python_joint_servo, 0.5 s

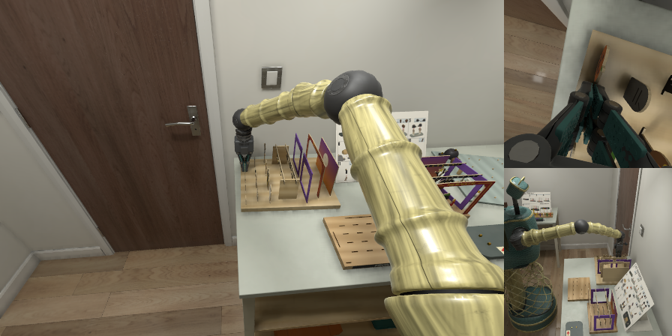R joints 108 11 37 62 -46 -61 37, 952 -114 47, 0 0 -100, -12 -99 0, 2. Torso joints 613. Base. Camera 136 -14 674, 78 -13 -61, -16 -99 0
arm.servo_j([1.891, 0.200, 0.646, 1.089, -0.798, -1.057, 0.637])
arm.gripper.move(0.002)
torso.move(0.613)
base.move(0.000, 0.000, 0.000)

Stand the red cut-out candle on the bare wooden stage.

arm.servo_j([1.934, 0.204, 0.645, 1.102, -0.780, -1.085, 0.633])
arm.gripper.move(0.000)
